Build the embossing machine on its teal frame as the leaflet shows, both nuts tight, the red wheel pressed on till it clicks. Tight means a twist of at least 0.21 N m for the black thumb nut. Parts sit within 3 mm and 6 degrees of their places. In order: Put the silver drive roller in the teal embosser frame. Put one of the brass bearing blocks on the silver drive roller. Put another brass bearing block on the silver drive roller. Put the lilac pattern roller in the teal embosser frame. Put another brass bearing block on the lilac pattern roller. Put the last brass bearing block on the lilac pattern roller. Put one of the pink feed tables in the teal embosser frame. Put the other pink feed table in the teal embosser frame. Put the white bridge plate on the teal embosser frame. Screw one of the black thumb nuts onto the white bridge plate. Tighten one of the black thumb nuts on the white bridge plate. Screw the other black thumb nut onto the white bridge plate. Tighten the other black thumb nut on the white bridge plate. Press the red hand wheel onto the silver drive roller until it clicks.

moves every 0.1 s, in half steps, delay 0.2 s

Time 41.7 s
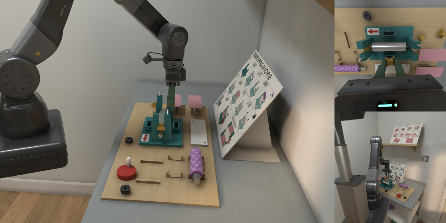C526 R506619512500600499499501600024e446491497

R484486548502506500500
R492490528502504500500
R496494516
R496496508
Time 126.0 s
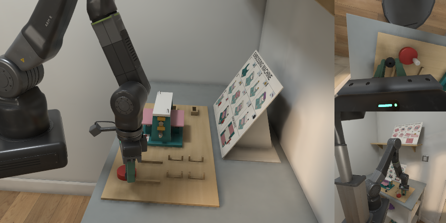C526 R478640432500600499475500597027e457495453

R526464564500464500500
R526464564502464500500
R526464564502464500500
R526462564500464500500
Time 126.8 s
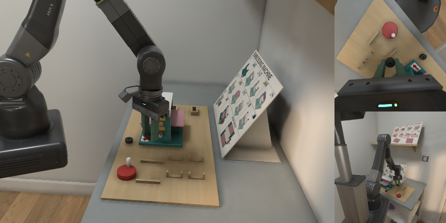C526 R490625460500600499427500569027e446486473

R528468564500466500500
R526470566502464500500
R526472566502464500500
R526474564500466500500
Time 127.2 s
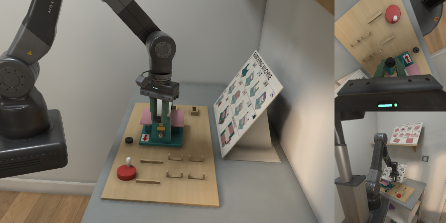C526 R497618475500600499412500547027e442485479

R522480550500474500500
R514488534502482500500
R506494518502488500500
R504496510
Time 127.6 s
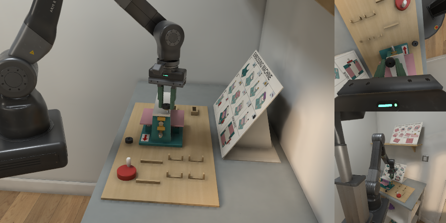C526 R502613487500600499403500525027e441485485

R502496506500498500500
R500498504500498500500
hold
hold
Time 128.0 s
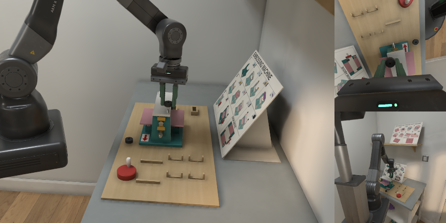C526 R503612489499600499402500521027e441485486

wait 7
R498498498
hold
hold
hold
R496508498500500498500
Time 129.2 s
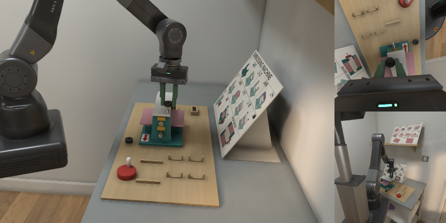C526 R503612489499600499402500521027e441485486

R494516496
R496516498502500498500
R498512500
R498514500
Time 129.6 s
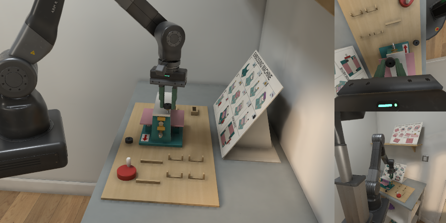C526 R503614489500600500402500521027e442486486

hold
R498514500
hold
hold
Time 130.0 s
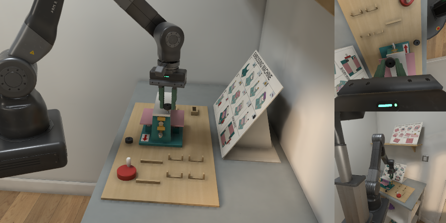C526 R503615489501600500402501521027e442486486

R498508502
R498502502
R498500502
R498498502
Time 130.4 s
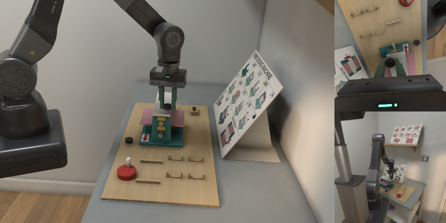C526 R503615489501600500402501521027e442486486

hold
hold
hold
hold
R500498500
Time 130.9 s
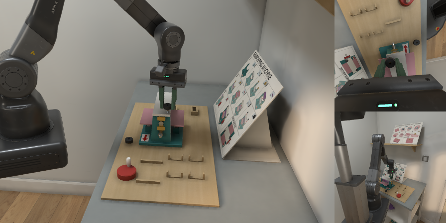C526 R503615489501600500402501521027e442486486

hold
R498500500
R498502500
R498504500
R498506498
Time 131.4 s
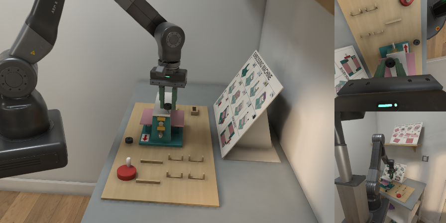C526 R503615489501600500402501521027e442486486

R498506498
R498504500
hold
hold
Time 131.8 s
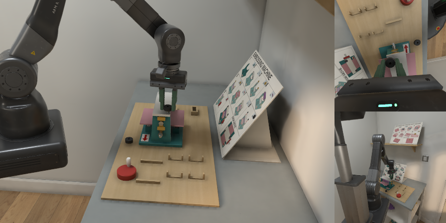C526 R503616489501600500402501521027e443486486

hold
R498500498500544500500
R498500498500588500500
R498500498500602500500
R498500500500604500500
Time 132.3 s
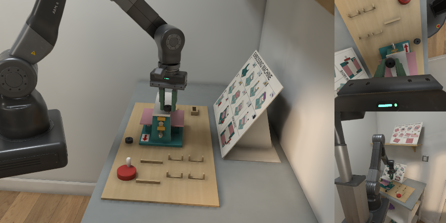C526 R503616489501600500406501534026e443486486

R498500500502604500500
R498500498502604500500
R498500498502604500500
R498500498500604500500
